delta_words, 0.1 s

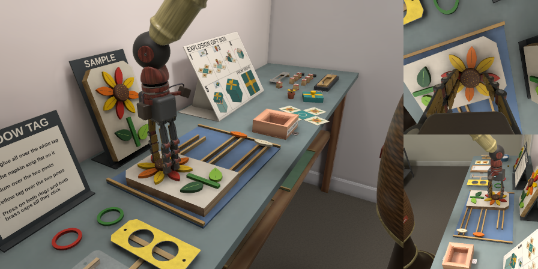R -111 406 701, 1 100 0, -64 1 77, 58. Camera 465, -1 43 90, 100 3 0

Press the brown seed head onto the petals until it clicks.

R up 6
